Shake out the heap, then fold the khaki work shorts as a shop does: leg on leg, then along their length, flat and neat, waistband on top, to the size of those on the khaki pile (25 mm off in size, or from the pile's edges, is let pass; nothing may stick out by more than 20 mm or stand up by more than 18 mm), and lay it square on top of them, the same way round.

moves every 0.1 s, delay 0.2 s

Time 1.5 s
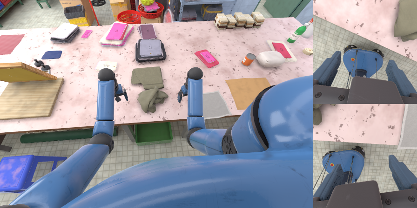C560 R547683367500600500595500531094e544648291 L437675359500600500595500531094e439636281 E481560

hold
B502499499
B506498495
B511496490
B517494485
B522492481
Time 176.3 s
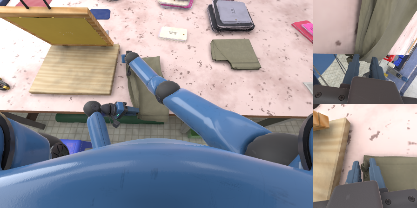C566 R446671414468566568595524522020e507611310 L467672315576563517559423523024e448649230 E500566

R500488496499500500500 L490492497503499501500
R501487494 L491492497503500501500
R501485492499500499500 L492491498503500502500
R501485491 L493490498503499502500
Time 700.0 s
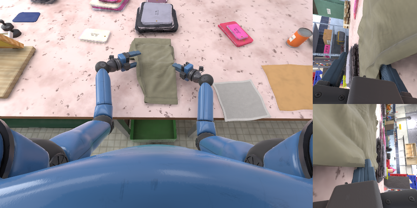C564 R524656393436527572482404519003e552648272 L470650403578525557480597485070e435641291 E500564

L505498497501496499500
L506499497500495499500
L508499498501494499500
L508499498501494499500
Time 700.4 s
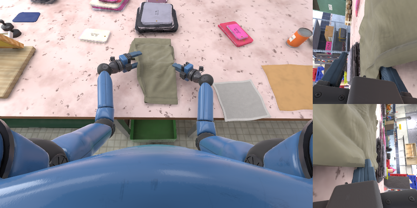C564 R524656393436527572482404519003e552648272 L472650402575523562483597485070e437643287 E500564

L506499499501495499500
L504500499501496499500
L503500499500497500500
hold
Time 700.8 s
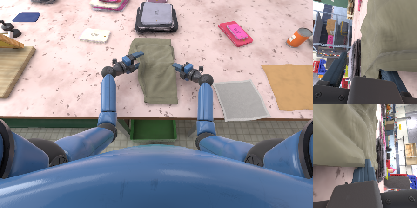C564 R524656393436526572482404519003e552648272 L475650402571521568485598485070e439644283 E500564

hold
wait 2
L501500501499500501500
L501500501498499502500
L502500501496499504500
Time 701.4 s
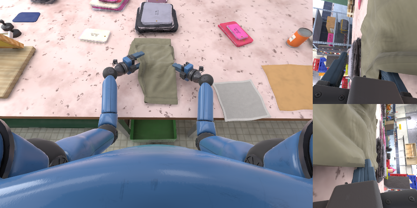C564 R524656393436527572482404519003e552648272 L476650402569522569485598485070e439645282 E500564

L503500502494500506500
L503500503493499507500
L502501503492498507500
L502501503492498507500
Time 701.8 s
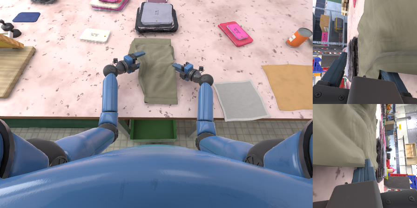C564 R524656393436527572482404519003e552648272 L477650403567531568478595478070e440644284 E500564

L502501503492498508500
L502502503492499507500
L503502502493499506500
L502501501495499504500
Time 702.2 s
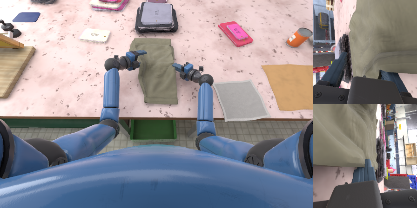C564 R524656393436527572482404519003e552648272 L477651404560547565468588466070e442642289 E500564

L501500501497499503500
hold
L500500500
hold
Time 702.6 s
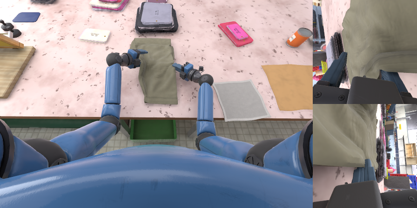C564 R524656393436527572482404519003e552648272 L478651405556555562463584459070e443641291 E500564

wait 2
L500500499500500500466
L499502499
L498505497
L497507496
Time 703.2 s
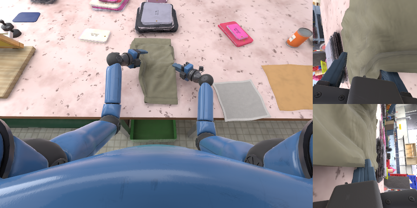C564 R524656393436527572482404519003e552648272 L478652405556555562463584459070e443641291 E500564

L497506497
L498505497
L499503498
hold
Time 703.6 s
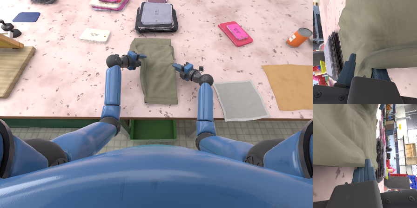C564 R524656393436527572482404519003e552648272 L477654403556555562463584459036e442642289 E500564

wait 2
L499500500500500500464
L499502499
L500504498
L502505496
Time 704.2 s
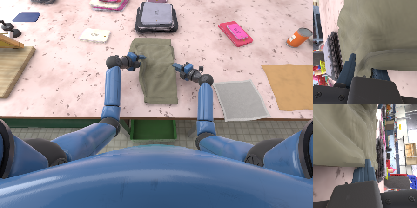C564 R524656393436527572482404519003e552648272 L476655403556555562463584459036e442642289 E500564

L502505496
L502505497
L502503498
hold
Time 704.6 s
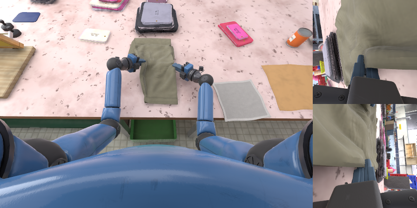C564 R524656393436527572482404519003e552648272 L477657402556555562463584459007e442643287 E500564

hold
R500499500 L499499500501500499500
R500498500 L497498500502500498500
R500497500 L495496499504499496500
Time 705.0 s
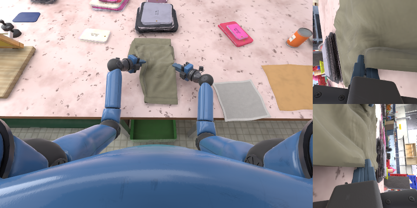C564 R524656393436527572482404519003e552648272 L477658401556554563464584460007e442643286 E500564

R500496501 L493494499506499495500
R500495501 L491492499507499494500
R500495500 L490491499508499493500
R500495500 L491492499507499494500
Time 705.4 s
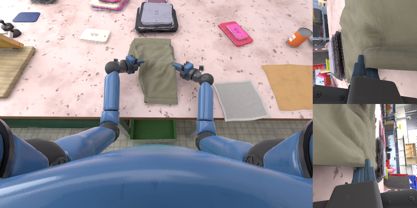C564 R524654393436527572482404519003e552648272 L474656401559545567470589466007e441644283 E500564

R500496500 L493494499506498495500
R500497500 L494494499505499496500
R500498500 L495496499504499497500
hold
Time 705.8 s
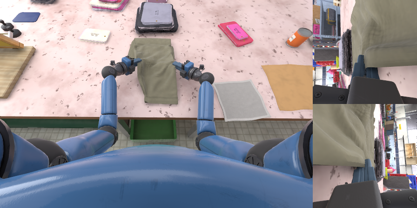C564 R524653393436527572482404519003e552648273 L471653401561533572478594475007e439646280 E500564

R500499500
L500499500
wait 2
R500496500 L499496500500500499500
R499491500500500501500 L498491499501500499500
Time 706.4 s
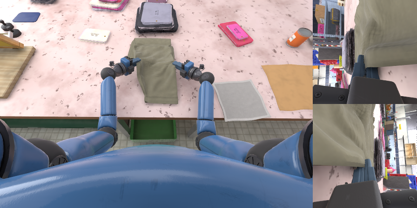C564 R524652394436527572482404519003e552648273 L470652401561531573480595476007e439646279 E500564

R499486501 L497486499502500499500
R498482501501501501500 L497482499502500498500
R498478502 L496477500502500498500
R497475502501501501500 L494475500502500498500
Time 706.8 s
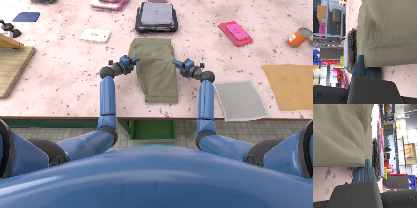C564 R524648394436526572483403519003e552647274 L469648401561529573481596478007e439646279 E500564

R497473502501501501500 L494474500502500498500
R497475502501501501500 L495474500503500498500
R497475502 L496474500
R497474502502501501500 L495474500502500498500
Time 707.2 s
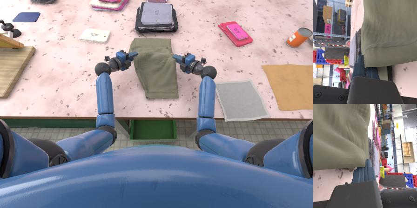C564 R523637395437524574484403518003e552647276 L467637401562526574484597480007e438645281 E500564

R496474502 L495474500502499498500
R496475502501501501500 L495475500
R496474502501501501500 L496474501502499499500
R496474502501501501500 L496474501
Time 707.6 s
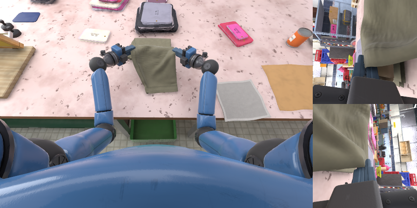C564 R521626396437522575486402516003e552645280 L465626401562522575486597483007e437644284 E500564

R496474502501500501500 L496474500502499499500
R496475502501500501500 L495475500502499499500
R496477502501501501500 L496478501501499499500
R496480501501501501500 L496480501501499499500
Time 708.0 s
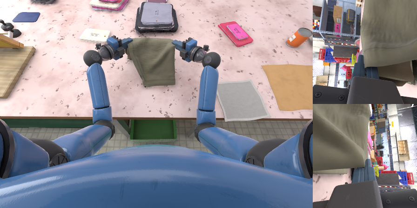C564 R519616397438520576487402515003e552644283 L463616401561520576487598485007e436643287 E500564

R497485501501501501500 L497484500
R498490500 L498490500501500499500
R499495500 L499494500
R500498500
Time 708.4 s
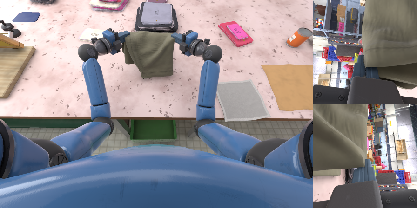C564 R518607398439518577489402514003e551642287 L461607402561518577489598486007e435641290 E500564

hold
hold
hold
hold
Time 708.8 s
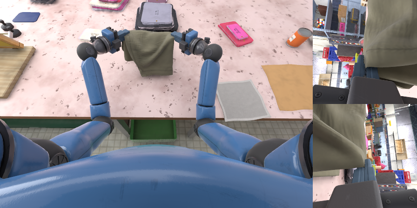C564 R517607398439518577489402514003e551642287 L461607402561518577489598486007e435641290 E500564

hold
hold
hold
hold
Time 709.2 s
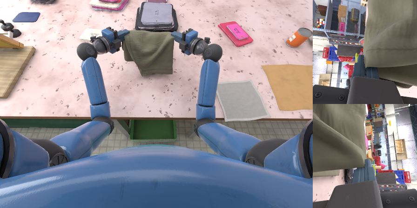C564 R518607398439518577489402514003e551642287 L461607402561518577489598486007e435641290 E500564

hold
hold
hold
hold
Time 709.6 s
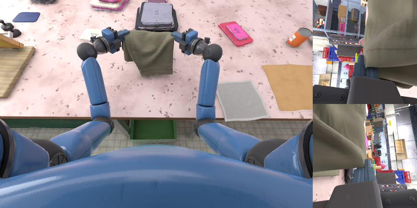C564 R518607398439518577489402514003e551642287 L461607402561518577489598486007e435641290 E500564

hold
hold
hold
hold
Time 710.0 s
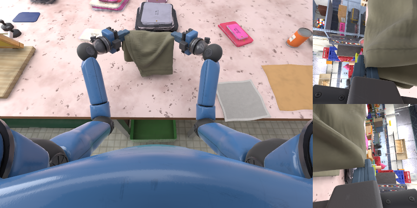C564 R518607398439518577489402514003e551642287 L461607402561518577489598486007e435641290 E500564

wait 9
R500502500 L500502500
R500505501 L500505501
R499509503 L500509503
R499511504 L499512504499500500500
R499513506500500499500 L498513506
R499514508499500499500 L498514507
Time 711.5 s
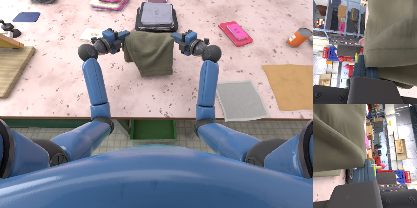C564 R517610399439518577489402514003e551642287 L461610403561518577489598486007e435641290 E500564

R499512509 L499513508499499501500
R499511510 L499512510
R501510512499501499500 L500509512
R502508514 L501508514
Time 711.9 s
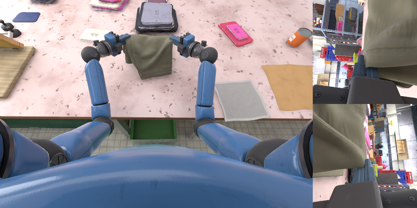C564 R517616403439519576488402515003e551642288 L461616406560520577488598484007e435641291 E500564

R502508515 L502507515499499501500
R503508516499501500500 L502507516
R503507516499502499500 L502507516499499501500
R502508515 L502508515499498500500
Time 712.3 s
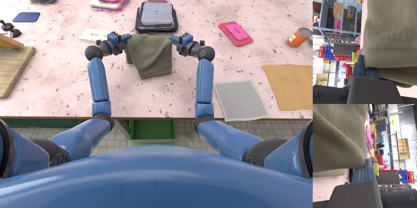C564 R517620410439521577487402516003e551639292 L461620413559521578487598483007e436638295 E500564

R502508514499501499500 L502508514499498500500
R503508514 L501508514499498501500
R502507513499501499500 L501507513
R502506511 L501505511500499501500
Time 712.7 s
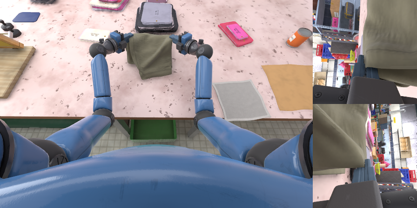C564 R518624416441523577486403518003e551637296 L462624420558523578487597481007e436636299 E500564

R501504508 L501504508499499501500
R501503505499501500500 L501502505
R501501502 L501501502500499500500
L500500500
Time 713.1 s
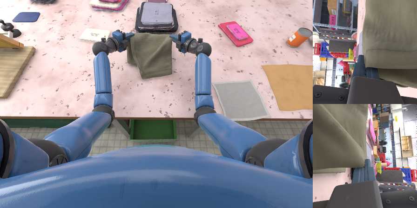C564 R519627421442524578485403519003e551635299 L463626425556525579486597480007e437634302 E500564

hold
hold
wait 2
R500501502 L500501502
R500503506500500499500 L500503506
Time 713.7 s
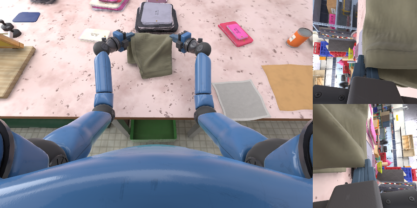C564 R519627421442525578485403520003e551635299 L463627425556525579486597480007e437634302 E500564

R501505510499501499500 L501505510499499500500
R501507512 L501508513
R501509514499501499500 L500509516499498501500
R501510516499502499500 L500510517
